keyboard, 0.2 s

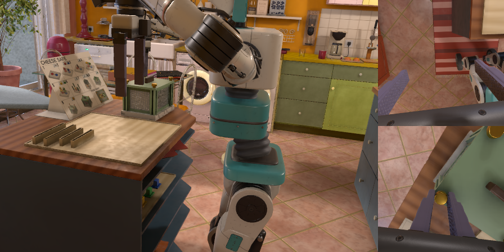R -207 321 1764, 0 100 0, 14 0 -99, 24. L -134 185 846, 0 100 0, 16 0 99, 128. Base. Camera 1356, 2 32 95, 100 -5 0

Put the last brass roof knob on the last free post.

R> s1 q18 z14
